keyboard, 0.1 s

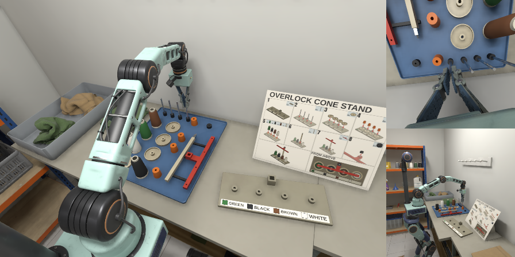R -110 636 867, 0 100 0, -95 0 31, 6. Base. Camera 757, -8 68 73, 99 11 0

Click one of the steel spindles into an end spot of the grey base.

> d3 r14 s4 x6
